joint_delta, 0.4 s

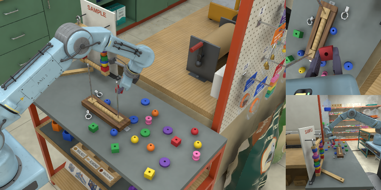R joints 3 58 -6 70 1 90 8, 646 6 120, -28 41 -87, 82 57 0, 29. Torso joints 577. Camera -66 -765 963, 57 51 -65, 68 -73 2

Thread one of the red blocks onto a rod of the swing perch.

R478462532478360615375471
